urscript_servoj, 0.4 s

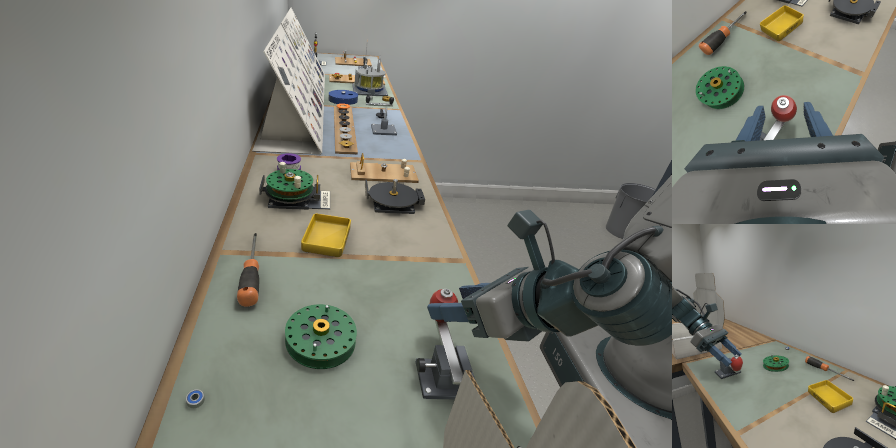R joints -10 2 19 137 -64 58 -51, 425 11 945, 44 -62 -65, -82 -58 1, 56. Torso joints 400. Camera 615 439 1348, -4 -83 -55, -100 1 6
servoj([-0.1792, 0.0285, 0.3365, 2.3985, -1.1251, 1.0111, -0.8908])
rq_move(126)
set_torso([0.400])

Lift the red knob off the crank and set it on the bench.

servoj([-0.1564, 0.0709, 0.3118, 2.4126, -1.1954, 0.9701, -0.8423])
